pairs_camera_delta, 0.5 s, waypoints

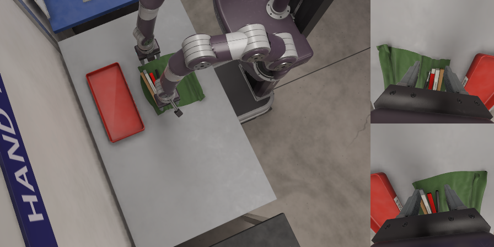R -155 -284 1490, 1 22 98, 92 -37 8, 60. L -71 -83 1442, 2 22 98, -92 38 -7, 60. Base. Camera 1462, -1 -22 -98

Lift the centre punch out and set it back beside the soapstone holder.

R: position x=+20 y=+35 z=+19 rotation rx=+0.0 ry=+0.5 rz=+2.3 grip=-36 | L: position x=-18 y=+32 z=-7 rotation rx=-0.3 ry=-0.3 rz=-0.4 grip=-30 | base forward=+0 left=+0 turn_left=+0.0
